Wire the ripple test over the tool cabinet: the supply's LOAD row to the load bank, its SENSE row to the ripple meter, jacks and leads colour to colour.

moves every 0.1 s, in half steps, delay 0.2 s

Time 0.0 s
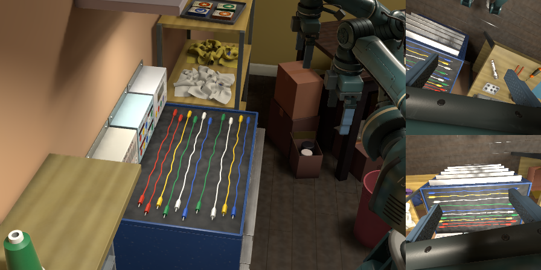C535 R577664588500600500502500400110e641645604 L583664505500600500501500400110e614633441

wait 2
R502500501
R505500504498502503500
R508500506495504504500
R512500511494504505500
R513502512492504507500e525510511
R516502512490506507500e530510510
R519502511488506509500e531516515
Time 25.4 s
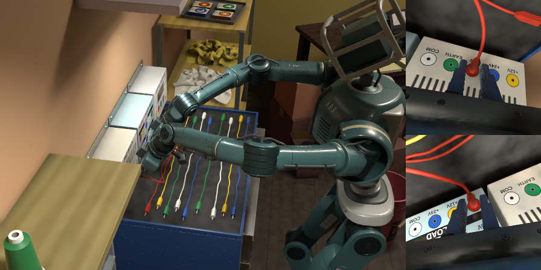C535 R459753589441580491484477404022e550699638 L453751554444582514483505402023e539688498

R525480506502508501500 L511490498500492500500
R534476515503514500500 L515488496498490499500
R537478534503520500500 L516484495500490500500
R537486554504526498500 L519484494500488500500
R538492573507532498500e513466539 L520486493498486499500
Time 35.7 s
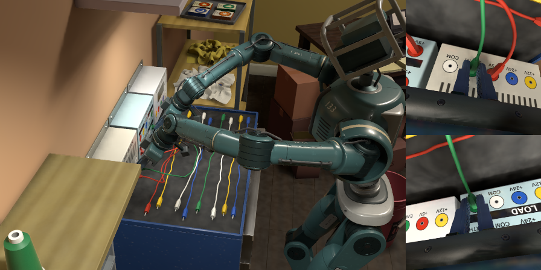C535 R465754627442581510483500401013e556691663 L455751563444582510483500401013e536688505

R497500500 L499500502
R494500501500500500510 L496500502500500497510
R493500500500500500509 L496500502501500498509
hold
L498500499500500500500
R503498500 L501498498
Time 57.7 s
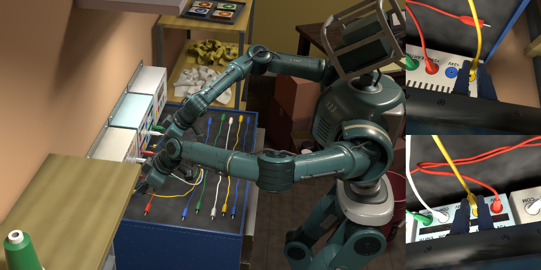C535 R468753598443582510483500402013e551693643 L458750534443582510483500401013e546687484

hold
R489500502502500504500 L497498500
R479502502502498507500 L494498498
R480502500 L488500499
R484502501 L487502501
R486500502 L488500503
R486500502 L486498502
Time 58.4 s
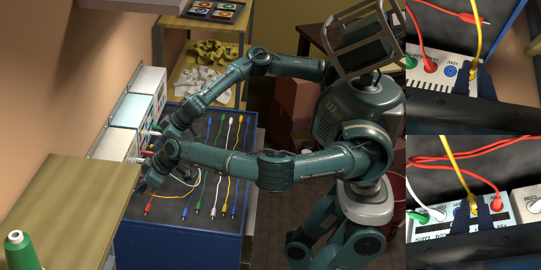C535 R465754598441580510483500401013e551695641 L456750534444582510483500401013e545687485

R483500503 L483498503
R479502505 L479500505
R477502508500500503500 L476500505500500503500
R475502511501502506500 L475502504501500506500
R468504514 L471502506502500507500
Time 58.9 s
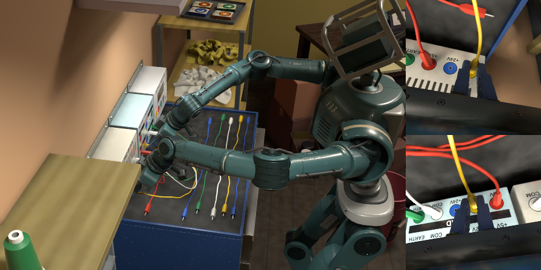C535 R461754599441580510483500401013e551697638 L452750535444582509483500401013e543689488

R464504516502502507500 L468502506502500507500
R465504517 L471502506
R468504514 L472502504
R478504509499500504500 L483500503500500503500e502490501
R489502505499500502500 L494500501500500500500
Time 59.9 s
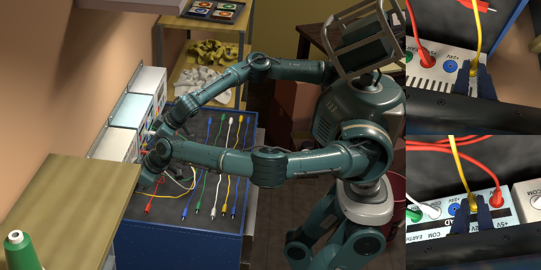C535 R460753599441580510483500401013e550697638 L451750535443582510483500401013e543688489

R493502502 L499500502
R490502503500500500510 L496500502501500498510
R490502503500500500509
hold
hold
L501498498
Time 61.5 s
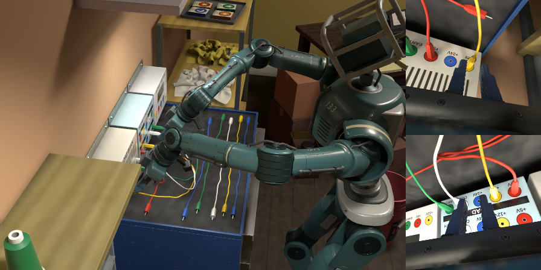C535 R474748609446580525459500409022e554686650 L459745534443582500501500400023e546682486

R562504571500538500500 L552500496500462500500
R565508567498538499500 L552504496500462500500e499502502
R566510566498536499500 L552506496500462500500e496506502
R567510564500536497500 L554508495501462498500
R567510564500538497500 L555508496501462498500
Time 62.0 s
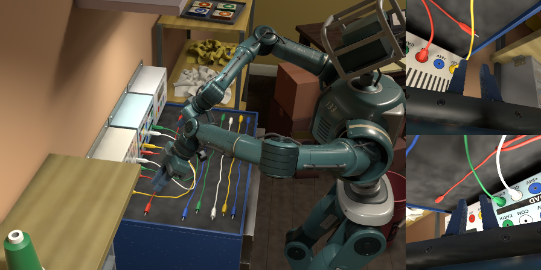C535 R491748628457581541431499428022e558682663 L473744533446582480534500406023e547679486

R566512566500538500500e522492538 L554508495498462499500
R560514567500536500500 L551510495498462499500
R552514568498536499500 L547512497500462500500
R536518569498538499500 L536518502500464500500
R523524567500536500500 L524526505500468500500
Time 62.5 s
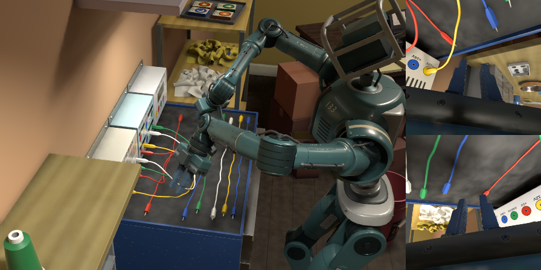C535 R508751646474581552410500456022e564681675 L488746532456582463565500424023e546678490

R513532554500530500500e505514516 L512530504501474498500
R507534538500524500500 L504532501501480498500
R504528518500516500500 L501532498500484500500
R501522506500508500500 L500532500500486500500
R500514500 L500528500500486500500
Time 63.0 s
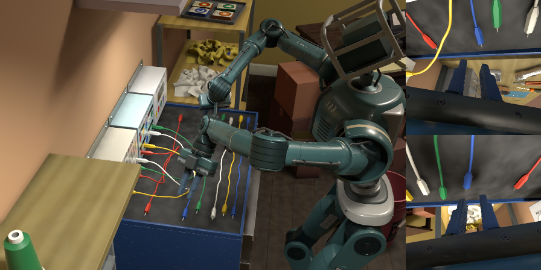C535 R513759660490582557401500483022e565685679 L492754532467582453582500443023e541682496

L502526501500486500500
R500500500500500500500 L500520500500490500500
R500498500 L500516500500492500500
hold
L500502500
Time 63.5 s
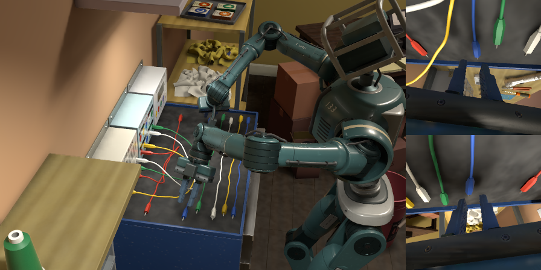C535 R514761660491582557401500485022e565686679 L492761532473582450588500453023e539685499

hold
hold
R501512498 L499510502
R502522497 L496520502
R502526497 L496526502
R501522498 L499524502
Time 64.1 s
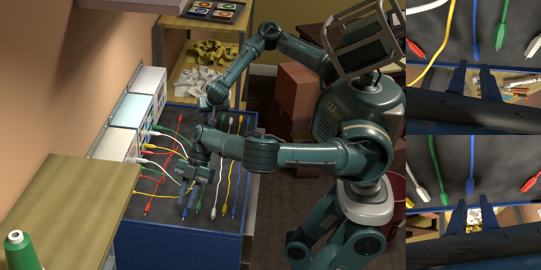C535 R514763660491582557401500485022e564688679 L492763532474582449589500454023e538687500

R500518500 L500520500
R500516500 L500516500
R500512500 L500510500
L500506500
hold
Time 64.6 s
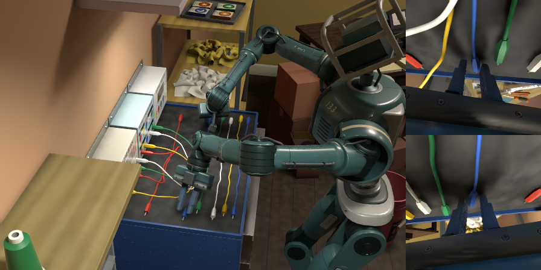C535 R514768660491582557401500485022e563690678 L492768533474582449589500454023e537689501

R500500500
R500500500497500500478 L500500500500502500477
hold
R500500500500500500500 L500500500500500500500
hold
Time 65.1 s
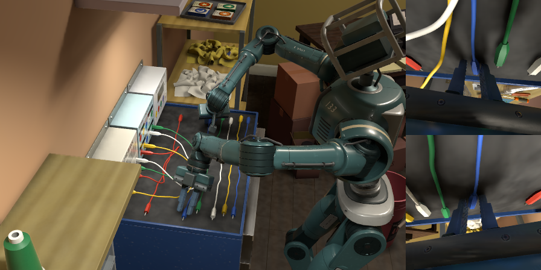C535 R514768660491582556401500485014e564691679 L492769533473582450588500453015e537690501

hold
R500500497 L500498500
R500498497 L500496503
R500492497500498500500 L500494503500502500500
R500484497500496500500 L500490503500506500500
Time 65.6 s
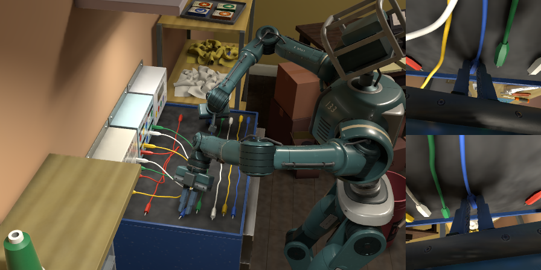C535 R514768659491582556401500485013e563691678 L492768533473582449589500453013e537689501

R499476494500492500500 L502484501500510500500
R495468489500486500500e506476499 L502478501500512500500e509478492
R487464481500480500500 L499474504500516500500
R477464471500476500500 L496470505500520500500
R467464464501472498500 L490468507500526500500
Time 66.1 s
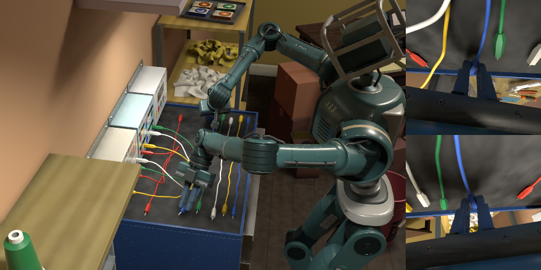C535 R513761657485582555403500475013e565686678 L492764534468582452583500445013e539685499

R462464460501470498500 L481464509500530500500
R462464457500468500500 L477464511500534500500
R460466456500468500500 L477462511500536500500
R458474452500468500500e491486476 L476462509500536500500
R455482450500468500500e489490472 L473462510500536500500
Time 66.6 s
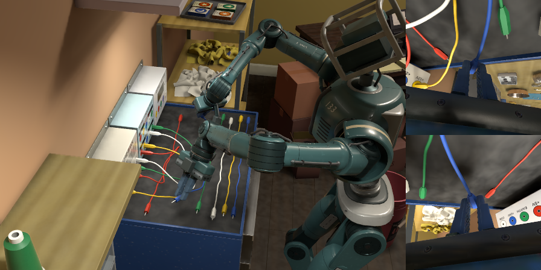C535 R503752646471582549414500448013e563682673 L487754536456582463564500423013e543681494

R453490448500468500500 L470468510500536500500
R452492447500468500500 L467474511500536500500
R453494446500468500500 L460480510502536501500
R453494446500468500500 L456486510502536501500
R455494447500468500500 L454492508500536500500
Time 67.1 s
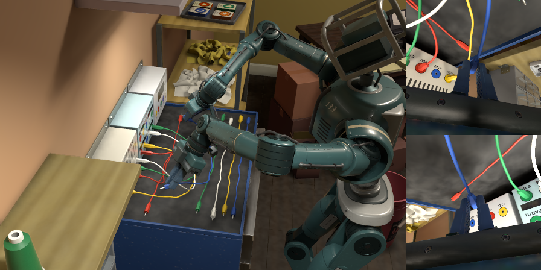C535 R490748632457582538434500425013e559682665 L479746539446582480535500406013e546679488

R455496447500468500500e487506471 L453492510500538500500
R459500445500468500500e489508472 L457496511500538500500
R464502444500468500500e490508473 L460502510500536500500
R469506445500468500500 L465510511500532500500
R471510449500470500500 L470512510502526501500
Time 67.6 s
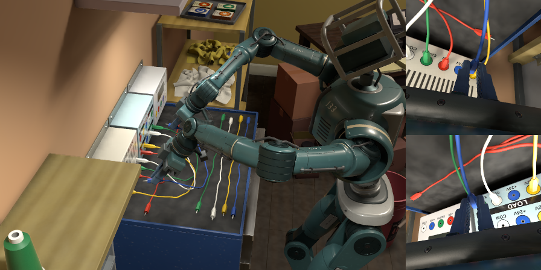C535 R478748617448582524459500409013e556685657 L467745541443582500501500400013e546682486

R475514457498472499500 L478514509500518503500
R476514468500478500500 L484516505500512500500
R480516483499486502500 L488514503500508500500
R482516494499492502500 L489512502500506500500
R487514501500496500500 L492510501
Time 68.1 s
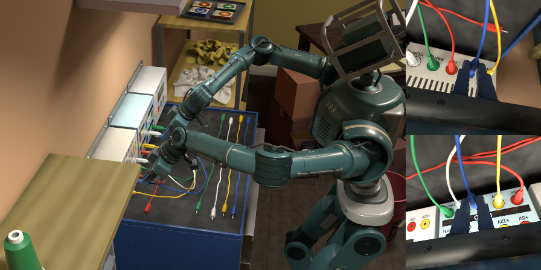C535 R471751607444582511480500402013e553690652 L461749543443582509485501401013e544686487

R492510501500498500500 L493508502500502500500
hold
R500502500
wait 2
R493500500500498500500 L496500499
R487502501502498501500 L490500500498500499500
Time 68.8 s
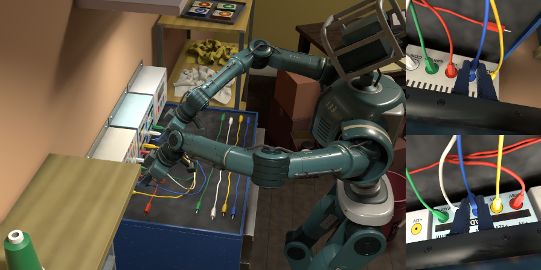C535 R469753607443582510483500402013e553692652 L459750544443582510483500402013e544687488

R486502502 L488502503
R486500502 L486500502
R486498502 L486500502
R486500502 L486498502
R483500503 L485500504
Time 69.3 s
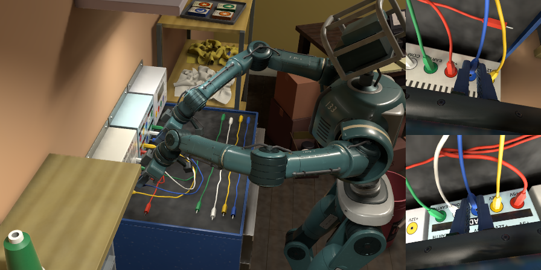C535 R466754607443581510483500401013e552693650 L456750544444582510483500401013e542688490

R479500505499500502500 L480500503500500503500
R477502508499500504500 L476500505501500506500e494498515
R475504511501500506500 L474502505501500506500
R468504514502500507500 L471502506501500506500
R464504516e498504486 L469502505502502507500
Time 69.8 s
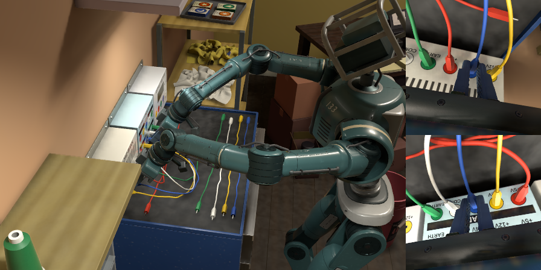C535 R463753608442581510483500401013e552696648 L453750544443582509483499401013e540689494

R468504514501502506500 L469502505
R473504513 L472502504
R482502507500502503500 L483500503500500503500
R493502502500500500500 L494500501500500500500
R499502502 L499500502
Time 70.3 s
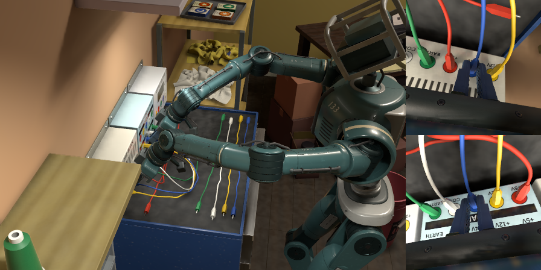C535 R462753608442581510483500401013e551696646 L452750544443582510483500402013e540689494

R502502501 L502500501500500500500
L502500501
hold
hold
R497500500 L499500502
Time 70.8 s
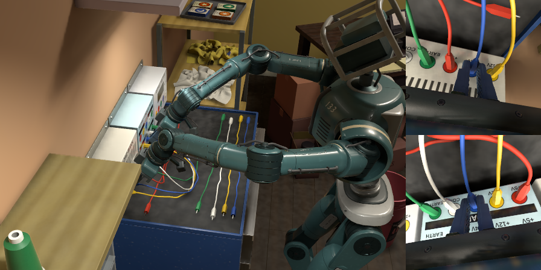C535 R462753608442581510483500401013e551695647 L452750544443582509483499401013e540688493

R494502501500500500510 L496500502500500500515
R494502501500500500509
hold
hold
R501496498
R506494499500502500500 L503496500500498500500
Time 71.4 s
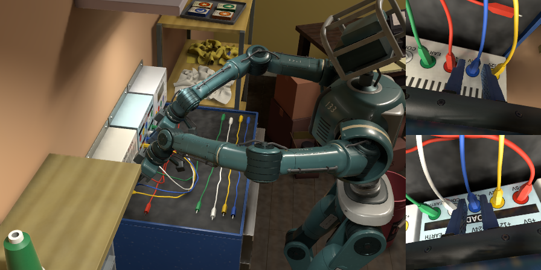C535 R461754608442581510483500401022e551695647 L452750545443582509483499401028e540688494

R513490499500504500500 L506494499500496500500
R520482500500508500500 L510490497501494498500
R527478500500512500500 L515488496501492498500
R532478511500518500500 L518484496502490501500
R534482528500522500500 L518486496502488501500
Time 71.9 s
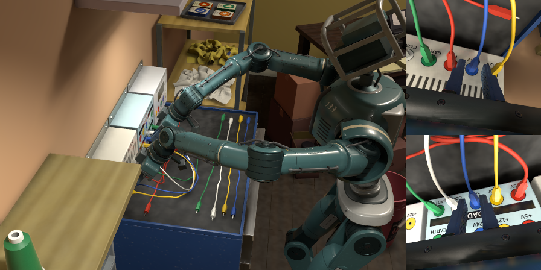C535 R465750608443581513478500402022e552692648 L454748544443582507487500401028e541687493

R534488548500528500500e510476527 L518486496500486500500
R535494560500534500500e511476528 L520486493501484498500
R535496568500538500500e511480528 L523490485503478500500
R534498569498538499500e510486527 L525492476503472500500
R528500570498538499500 L523496472503468500500
